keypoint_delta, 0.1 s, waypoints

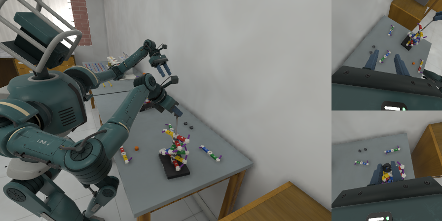R 62 347 657, 60 70 39, 54 0 -84, 24. L 16 297 1044, 52 70 -49, -69 0 -73, 44. Base. Camera 1429, 2 46 89, 100 -4 0

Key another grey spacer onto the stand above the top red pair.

R502523496499499499492500515 L500500499 B500500500
